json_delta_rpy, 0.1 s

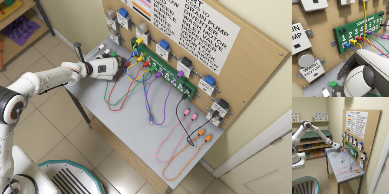R 789 209 42, 55 43 -71, 59 -81 -4, 15, tips 21 41 176, 23 92 178, 8 62 106, -14 57 94, -30 56 85. Base. Camera 362 -459 1368, 27 27 -92, 69 -72 -1

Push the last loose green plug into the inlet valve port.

{"arm": {"position": {"x": 4.8, "y": 3.1, "z": -2.3}, "middle": {"middle_x": -1.5, "middle_y": -0.3, "middle_z": -0.2}}}
